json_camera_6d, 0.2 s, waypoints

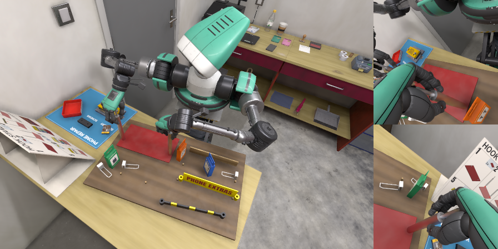R -304 -26 839, -7 65 75, -51 62 -59, 15, tips 15 34 124, 25 63 126, 6 65 126, -9 40 63, -21 40 56. L -69 43 795, -7 66 75, 56 65 -52, 15, tips 17 -31 124, 25 -61 126, 6 -61 126, -10 -40 63, -21 -39 57. Base. Camera 808, 8 -65 -75
{"right": {"position": [-0.304, -0.026, 0.839], "rotation": [0.856, 0.429, -0.289, -0.512, 0.624, -0.590], "gripper": 0.015, "thumb": [0.015, 0.034, 0.124], "index": [0.025, 0.063, 0.126], "middle": [0.006, 0.065, 0.126], "ring": [-0.009, 0.040, 0.063], "little": [-0.021, 0.040, 0.056]}, "left": {"position": [-0.069, 0.043, 0.795], "rotation": [0.828, -0.378, 0.415, 0.556, 0.651, -0.517], "gripper": 0.015, "thumb": [0.017, -0.031, 0.124], "index": [0.025, -0.061, 0.126], "middle": [0.006, -0.061, 0.126], "ring": [-0.010, -0.040, 0.063], "little": [-0.021, -0.039, 0.057]}, "base": [0.000, 0.000, 0.000]}

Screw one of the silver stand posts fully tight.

{"right": {"position": [-0.302, -0.025, 0.836], "rotation": [0.622, 0.620, -0.477, -0.778, 0.420, -0.468], "gripper": 0.018, "thumb": [0.015, 0.033, 0.124], "index": [0.025, 0.065, 0.126], "middle": [0.006, 0.067, 0.126], "ring": [-0.009, 0.040, 0.063], "little": [-0.021, 0.040, 0.057]}, "left": {"position": [-0.070, 0.042, 0.795], "rotation": [0.972, -0.119, 0.203, 0.221, 0.753, -0.619], "gripper": 0.018, "thumb": [0.016, -0.028, 0.124], "index": [0.024, -0.061, 0.126], "middle": [0.006, -0.063, 0.126], "ring": [-0.010, -0.040, 0.064], "little": [-0.021, -0.039, 0.057]}, "base": [0.000, 0.000, 0.000]}
